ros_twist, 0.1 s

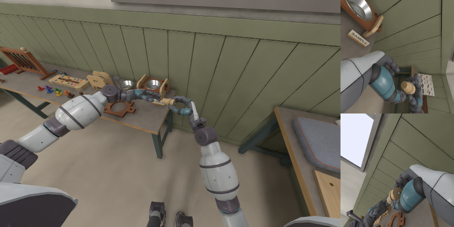R 592 29 1063, 34 94 -1, 94 -34 0, 36, tips 21 29 153, 33 86 154, 8 86 155. L 631 144 1059, -34 -94 0, -81 29 51, 69, tips 21 -13 154, 33 -103 155, 9 -103 155. Base. Head 5 50. Camera 128 7 1526, 64 6 -77, 9 -100 0

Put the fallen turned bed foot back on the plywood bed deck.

right_twist: {linear: {x: -0.002, y: 0.001, z: 0.005}, angular: {x: 0.00, y: 0.00, z: 0.00}}
right_gripper: {position: 0.021}
right_thumb: {thumb_x: 0.000, thumb_y: 0.000, thumb_z: 0.000}
right_index: {index_x: 0.000, index_y: 0.000, index_z: 0.000}
right_middle: {middle_x: 0.000, middle_y: 0.000, middle_z: 0.000}
left_twist: {linear: {x: -0.004, y: 0.002, z: -0.001}, angular: {x: 0.00, y: 0.00, z: 0.00}}
left_gripper: {position: 0.069}
left_thumb: {thumb_x: 0.000, thumb_y: 0.000, thumb_z: 0.000}
left_index: {index_x: 0.000, index_y: 0.000, index_z: 0.000}
left_middle: {middle_x: 0.000, middle_y: 0.000, middle_z: 0.000}
cmd_vel: {linear: {x: 0.015, y: -0.003}, angular: {z: -0.12}}
head: {pan: 0.00, tilt: 0.00}
